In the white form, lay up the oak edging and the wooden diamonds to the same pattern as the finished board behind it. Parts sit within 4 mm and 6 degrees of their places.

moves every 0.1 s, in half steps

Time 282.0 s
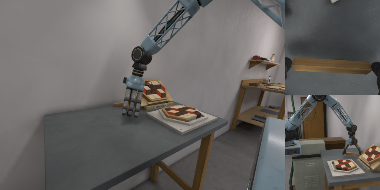C514 R484556423480598497513499401146t500414676i530598675m500583679r470600674e571410379

R501532502t500504502i500502499m500494502r500501499
R502524500i500503498r500502499
R500516498t500504501i500503498r500503498
R500508498i500504498r500504498
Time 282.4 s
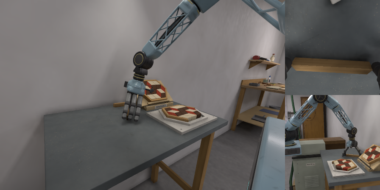C514 R485561423479598496513499401147t500414676i530602673m500584679r470602673e572413383

R500504500i500504498r500504498
Rm500494501r500503498
hold
Rt500503501i500502499r500502499
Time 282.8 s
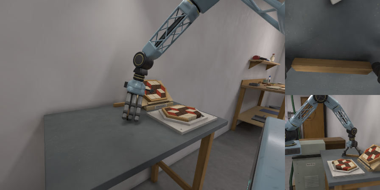C514 R485561423479598496513499401147t500414676i530605671m500584678r470605671e571413383

Rt500502501i500501499m500497501r500501500
Rt500500501i500499500m500500501r500499501
Rt500499500m500501500r500498501
hold
Rt500499500m500501500
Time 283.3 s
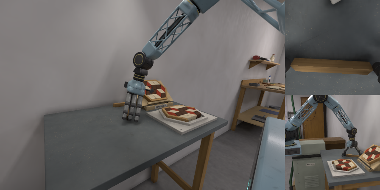C514 R485562423479598496513499401151t500411676i530605671m500586678r470605671e571413383

Rt500499500
Rt500497501m500504501
Rt500497500i500509495m500504500r500509494
Rt500497500i500514491r500514490
Ri500514490r500515490
R500496500i500510492m500501500r500511492
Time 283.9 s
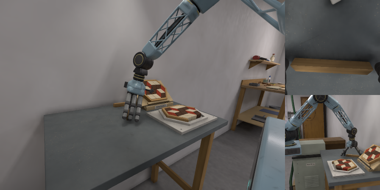C514 R485562423479598496513499401152t500407676i530617664m500590678r470617663e571413383

R500488498i500507494r500507495e496490491
R500478498r500503497
R500466500i500503497
R500460502
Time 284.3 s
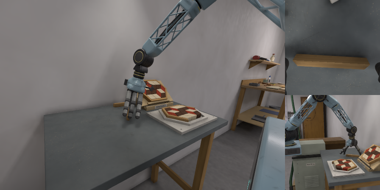C514 R485557423479598496513499401152t500408676i530623658m500591678r470623658e572410380

R500464500i500501499
R500476498
hold
R500498500
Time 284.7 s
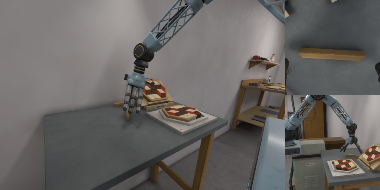C514 R485551423479598496513499401152t500408676i530625657m500591678r470624657e573408378

hold
hold
R500492500t500503500m500497500
R500484498t500507500m500493500
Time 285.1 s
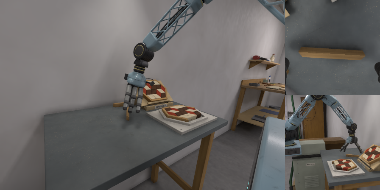C514 R485551423479598496513499401152t500408676i530625657m500590678r470624657e574407378

R498482489498506500500t500509500m500491500
R496484483496516499500t500510500m500490500
R495490485495530497500t500510499m500490499
R496494489493542496500t500508499m500490499
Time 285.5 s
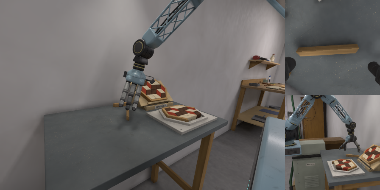C514 R484548421479598497501497400133t500420676i530625657m500577679r470624657e572404374

R496498489489554495500t500507500m500490500
R498498489487560495500t500506500m500490500
R496498489489560495500t500507500m500489500
R496498489489560495500t500507500m500488500
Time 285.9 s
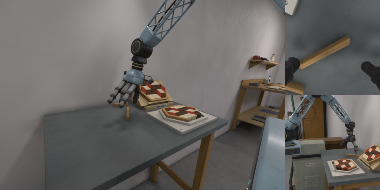C514 R483547418482598497453488413110t500429676i530625657m500562678r470624657e565401369

R497498487489562495500t500508500m500488500
R497498487491562496500t500508500m500489500
R496498489491560496500t500509500m500489499
R496498489491560496500t500509499m500489493
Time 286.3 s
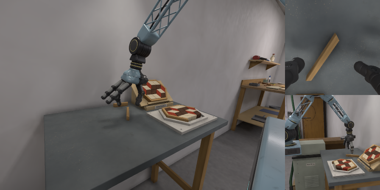C514 R483547416483599497421485440090t500437676i530625657m500550678r470624657e558397363

R499500487491560496500t500509499m500488488
R497500487491562496500t500509500m500489485
R496498489491562496500t500509500m500490489
R496498489491560496500t500510496m500496494
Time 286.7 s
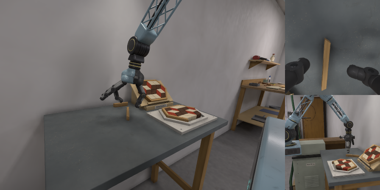C514 R482547413486599498402486490062t500448676i530625657m500533661r470624657e551395358

R499500487491560496500t500511491m500497498
R496500489493562496500t500511486m500498499
R496500489493562496500t500511486
R497500487493562496500t500509491
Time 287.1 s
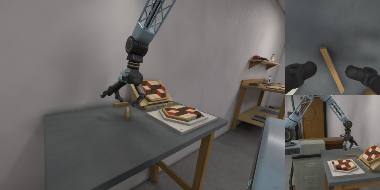C514 R482547410488599498408489537045t500463661i530625657m500531660r470624657e545394353

R499500487493562496500t500502502i500497502m500496499r500498502
R496500489493562496500t500495505i500501500m500499500r500501500
R496500489493562496500t500498498
R497500487495560495500t500503496
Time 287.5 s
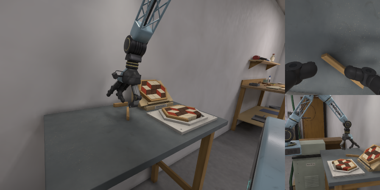C514 R481547408490599498435495576044t500463660i530625656m500530660r470625657e539394347

R497500487495560495500t500505496
R497500487495562497500t500501499i500498502m500498499r500499500
R498502489495562497500t500499499i500499501m500501500r500501499
R496502489495562497500t500501499
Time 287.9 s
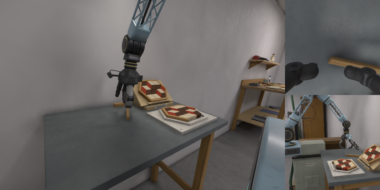C514 R481547405492600498477500597041t500465658i530624657m500530660r470621660e533393342

R495502488497562497500r500505496
R496504491497562495500t500502500r500503497
R499504498497562495500
R497506503497562497500
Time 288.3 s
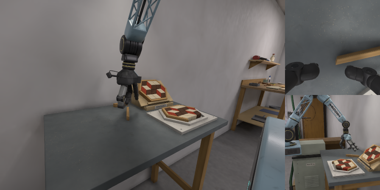C514 R480548404494600499519502598041t500467658i530624657m500531660r470625657e526394337

R498506508497562497500
R500506510497562497500
R500506510499562498500
R502504511499562496500
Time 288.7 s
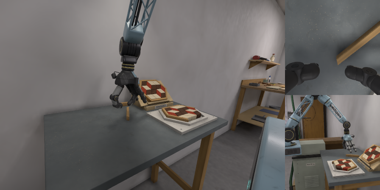C514 R480549406496600499567503574040t500467658i530624657m500531660r470625657e520397335

R502502511499562496500e461516480
R500504510499562498500
R500504510499562498500
R503504515501560496500
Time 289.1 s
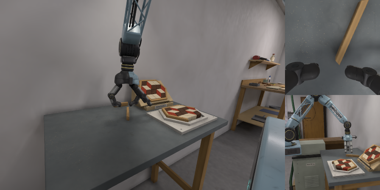C514 R480550408498600499591502541040t500467658i530624657m500531660r470625657e513400331

R503508530501552496500
R505512548500540498500
R509518564500522500500
R508518568500506500500
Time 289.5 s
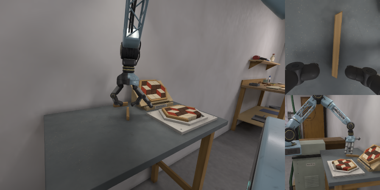C514 R482553420500600500599500511040t500467658i530624657m500531660r470625657e506406335

R506512553
R505508532
hold
hold
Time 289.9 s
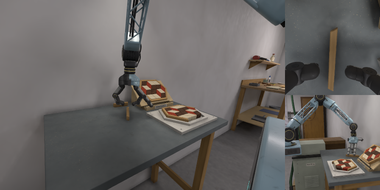C514 R482555426500600500599500511040t500467658i530624657m500531660r470625657e505410341

R500500500
hold
R500502500t500502500m500499500
R502514492t500506500m500495500
R504528484t500509500m500492500
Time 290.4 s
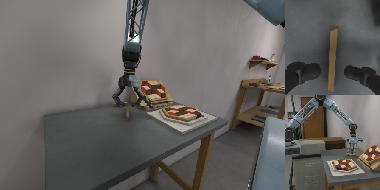C514 R482557425500600500599500512035t500470658i530624657m500528660r470625657e505410341

R503534488t500511500m500489500
R501530496t500500499i500499501m500498499r500498502
R500522498t500497500i500500499m500500501r500500501
R500512500t500499500m500498500
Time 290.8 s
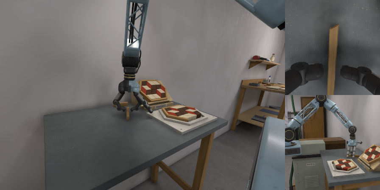C514 R483563423500600500599500512027t500473658i530623658m500523660r470625657e504413342

R500504500t500503500i500501499m500496500
Rt500505500m500496500
Rt500502500m500499500
Rt500502499i500495504m500497499r500498501
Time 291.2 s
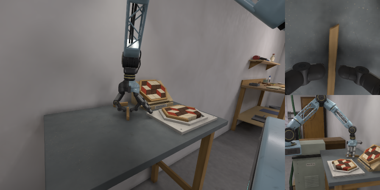C514 R483563423500600500599500512019t500477658i530625657m500519660r470623658e504413343

Rt500502500i500500501m500498500r500501499
Rt500504500m500495500
Rt500504500
Rt500505500i500501499m500495500
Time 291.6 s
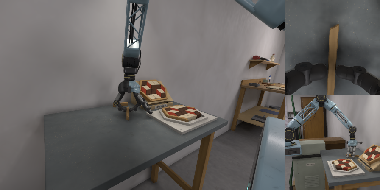C514 R483563424500600500599500512011t500480658i530624657m500515660r470622659e504413343

Rt500504500m500495500
Rt500504500m500495500
Rt500504500m500495500
Rt500500499i500499501m500498499
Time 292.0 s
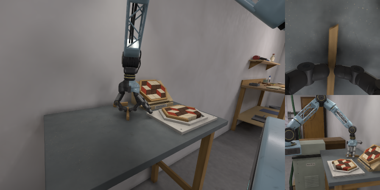C514 R483563424500600500599500511006t500483659i530624657m500512661r470622659e504413343

R500502500t500502498i500495504m500495496r500499501
Rt500503497i500493506m500493495r500494505
R500500500t500504497i500492506m500493496r500491507
R500494500i500492506r500491507
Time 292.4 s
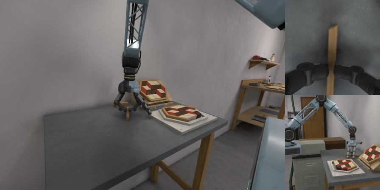C514 R483563424500600500599500512006t500482658i530617663m500512660r470616665e504413343

R500484500t500505498i500492506r500492506
R502466500i500492505r500492505
R507452498i500492505
R531444489i500492505r500496503
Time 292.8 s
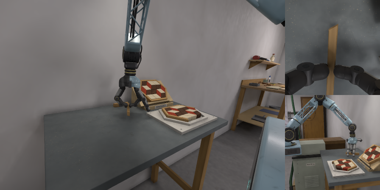C514 R484555423500600500599500511006t500482658i530607669m500512660r470607671e506409340

R560448481i500492505r500494503
R589468474i500492504r500495502
R606488470i500491504r500501499
R617498468
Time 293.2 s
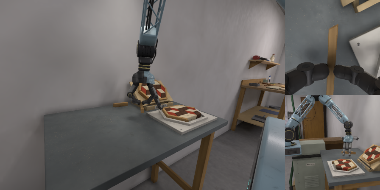C514 R504549417499600500599501512006t500482658i530597675m500512660r470600675e517399336

R619500467500504500500
R614500470498522500500
R609500473499542498500
R608500477499554498500
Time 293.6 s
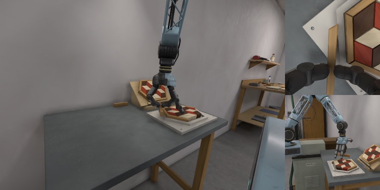C514 R529549411499600500600501490006t500482658i530595675m500512660r470603673e528392335

R609500481499558498500
R611500490498560500500
R610502496500560500500
R611502500500558498500
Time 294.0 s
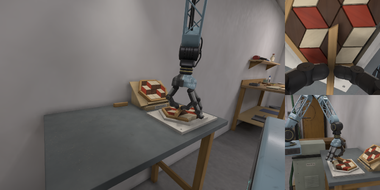C514 R550549409499600500588501452006t500482658i530595675m500512660r470603673e534390337

R609504501499556498500
R590506503499548498500
R571508503500538498500
R547506501500526498500
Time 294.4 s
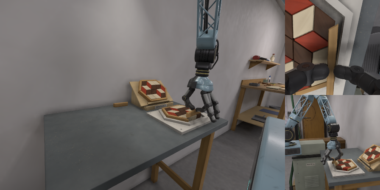C514 R570550409499600500565501424006t500482658i530595675m500512660r470603673e536392343

R529502501500514500500
R512500501500506500500
hold
hold
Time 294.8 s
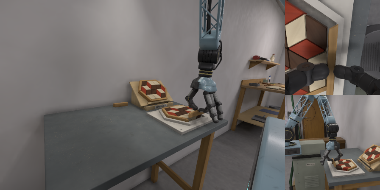C514 R574551409499600500559500419006t500482658i530595675m500512660r470603673e537393345

hold
R500504500502500500500
R502508500506500501500t500504498m500494498
R502514499i500502500m500495498r500506496
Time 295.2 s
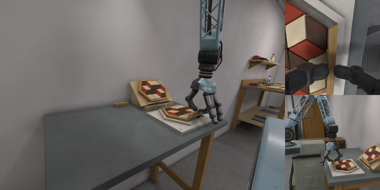C514 R574552409499600503559503419006t500483658i530595675m500512660r470603673e538392345

R500518500t500503498i500504499r500508495
R495516503i500505498
R492510506i500505497r500508495
R495508503i500505497
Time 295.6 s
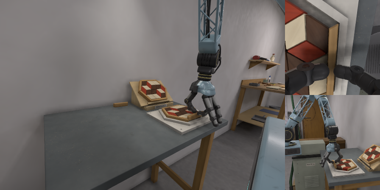C514 R573555410499600503559503419006t500483658i530601673m500512661r470610669e538394347

R498510500i500505497r500504497
R500510500i500504498m500496498
R500510500
R500508500i500502499r500504497
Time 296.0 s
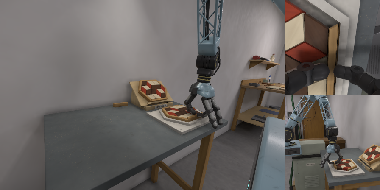C514 R573557410499600503559503419006t500483658i530605671m500512661r470611668e538395349

R500504500
Ri500501499
R500500500
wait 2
Rt500501499m500498499r500501499
R500500500500498500500t500500501m500499500r500501500
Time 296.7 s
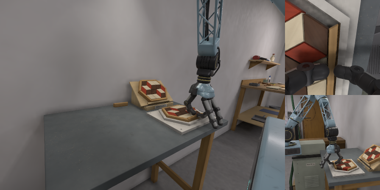C514 R573558410499600503559503419006t500483658i530607670m500512661r470612668e538395350

Rt500499500m500501500
R500500500500500500500r500501499
Rt500498500m500502500r500500501
Rt500497500i500502499m500503500r500502499
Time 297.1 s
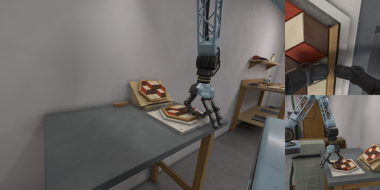C514 R573558410499600503560503420008t500482658i530607670m500513661r470612667e538395350

Rt500493500i500505497m500507500r500503498
R500498500t500489501i500510493m500510499r500507494
R500492500t500486500i500512492m500511499
R500484500i500510493m500511500r500509493
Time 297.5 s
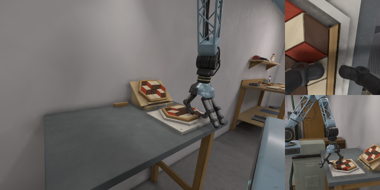C514 R573557410499600503560503420027t500472659i530616664m500522660r470615665e538395349

R500468500500494500500i500508494m500508500r500509492
R500452500500486500500t500498499m500505500
R500438500498472500500i500503497r500505496
R498428500498456500500r500505496
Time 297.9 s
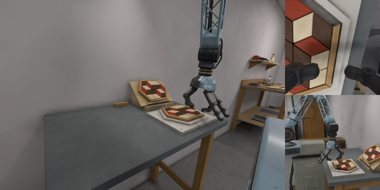C514 R573547410499600502568503427040t500467657i530624658m500530660r470620661e540390341

R498416501498446500500i500501499r500505496
R498410501496442499500i500504496r500502498
R496406501496440499500
R491406502496440501500i500504496
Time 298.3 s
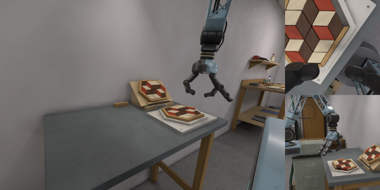C514 R572531410499600500590501457040t500467657i530622659m500530660r470624657e550381327

R489406504498440501500
R485408505498440501500i500503498
R476410507495440503500i500504496
R465418510495440503500i500502498
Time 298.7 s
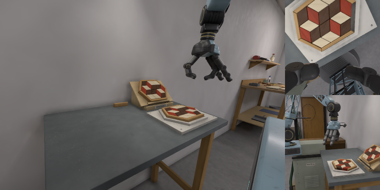C514 R569507411498600497600502507040t500467657i530624658m500530660r470625657e562375316

R443442515497438503500
R424468519497438503500
R410488524497440503500
R406498525497440505500
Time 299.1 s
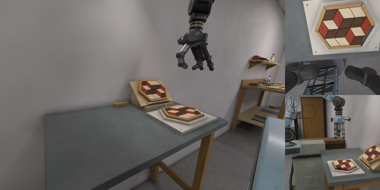C514 R556499414498600495588504547040t500467657i530625657m500530660r470625657e560376316

R408500523499440506500
R410500524499440506500
R408500523498442508500
R408502523498442508500
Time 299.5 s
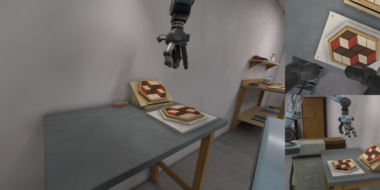C514 R536499419497600492558508581040t500467657i530625657m500530660r470625657e552379323

R408500523498440508500
R408500523498440508500
R408500525500442508500e462524532
R408502523500446508500e460526531
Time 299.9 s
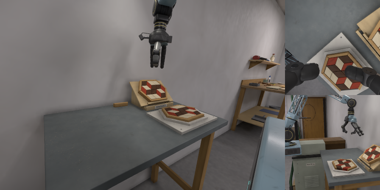C514 R513499425497599488510512599040t500467657i530625657m500530660r470625657e544384331

R397508525501464506500
R388516529499484504500
R386530528
R393548526
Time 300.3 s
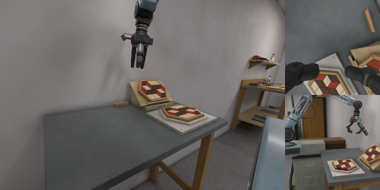C514 R490502431497599487492513599040t500467657i530625657m500530660r470625657e532392339

R410572522
R431594521
R456610512
R478618505
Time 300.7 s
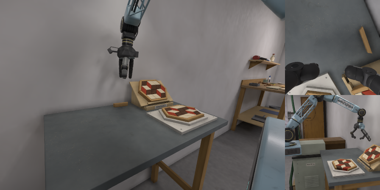C514 R474522435497599486492513599040t500467657i530625657m500530660r470625657e520404348

R496622501e466542529
R501622502
R502604500
R504578501
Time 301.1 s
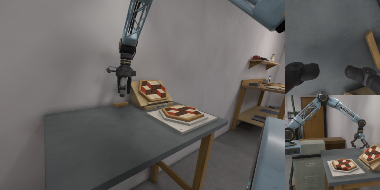C514 R473547435496599486492513599040t500467657i530625657m500530660r470625657e513414355

R504550501
R502534499
R507526504
R514526510
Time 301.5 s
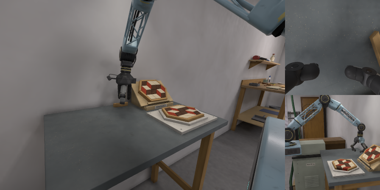C514 R473555435496599487493513599040t500467657i530625657m500530660r470625657e512418358

R516526512
R510524509
R505522503
R500520500
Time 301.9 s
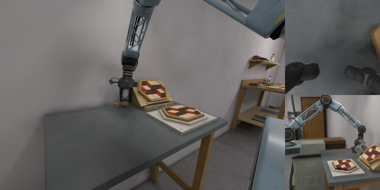C514 R476561437496599487493513599040t500467657i530625657m500530660r470625657e512421361

R495512495
R488504491
R479500483
R472500479
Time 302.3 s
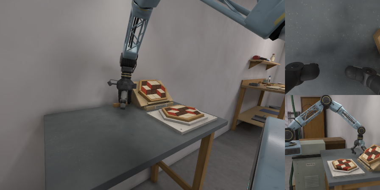C514 R474563436496599487493513599040t500467657i530625657m500530660r470625657e510421361

R471500477
R473498477
R479498483
R490498491
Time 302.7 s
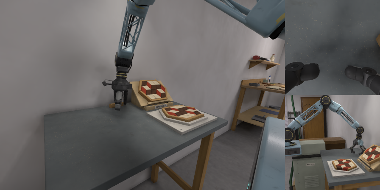C514 R468563431496599487493512599040t500467657i530625657m500530660r470625657e508421358

R500492500
R509482506
R511464507
R507454506
